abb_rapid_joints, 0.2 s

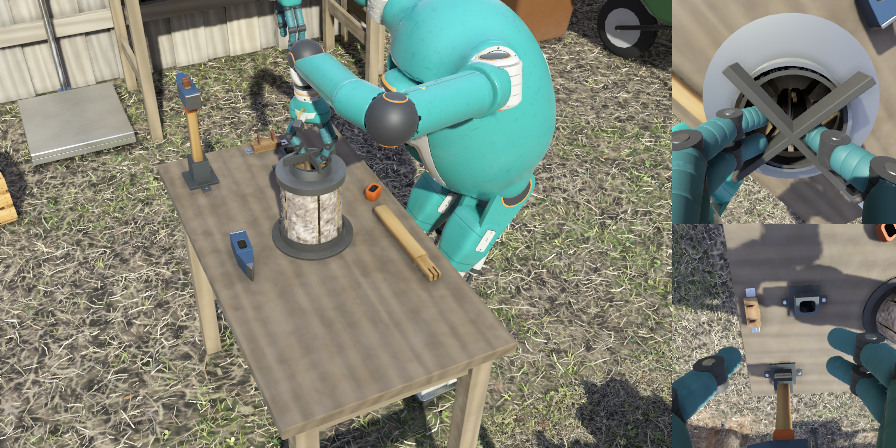R joints 101 93 -46 131 121 -103 -21, 326 -259 1076, 0 1 -100, 0 100 1, 63, tips 0 -40 146, 12 39 146, -12 39 146. L joints 111 51 -75 115 -80 88 44, 400 59 951, -2 1 -100, 72 -70 -2, 23, tips 0 22 145, 12 -18 146, -12 -20 146. Torso joints 431. Base. Camera 904 1344 1879, -31 -71 -63, -91 40 -1
T_ROB_R: MoveAbsJ [101.3,93.5,-45.9,131.2,121.3,-102.6,-21.4], vmax, fine, tool0;
T_ROB_R: g_MoveTo 62.5;
T_ROB_R: Set_thumb [0.0,-40.2,145.6];
T_ROB_R: Set_index [11.5,39.4,146.4];
T_ROB_R: Set_middle [-11.5,39.4,146.4];
T_ROB_L: MoveAbsJ [110.8,51.2,-75.0,114.9,-79.8,88.2,43.8], vmax, fine, tool0;
T_ROB_L: g_MoveTo 23.3;
T_ROB_L: Set_thumb [0.0,21.6,144.9];
T_ROB_L: Set_index [11.5,-18.0,146.4];
T_ROB_L: Set_middle [-11.5,-19.7,146.4];
Set_torso [431.3];
Set_base [0.0,0.0,0.0];

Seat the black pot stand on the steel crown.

T_ROB_R: MoveAbsJ [101.4,93.5,-45.9,131.3,121.4,-102.6,-21.4], vmax, fine, tool0;
T_ROB_R: g_MoveTo 63.0;
T_ROB_R: Set_thumb [0.0,-41.0,145.5];
T_ROB_R: Set_index [11.5,39.8,146.5];
T_ROB_R: Set_middle [-11.5,39.8,146.5];
T_ROB_L: MoveAbsJ [110.8,51.3,-75.1,115.0,-79.9,88.1,43.8], vmax, fine, tool0;
T_ROB_L: g_MoveTo 34.9;
T_ROB_L: Set_thumb [0.0,29.6,144.9];
T_ROB_L: Set_index [11.5,-28.0,146.4];
T_ROB_L: Set_middle [-11.5,-28.7,146.4];
Set_base [0.0,-0.1,0.0];
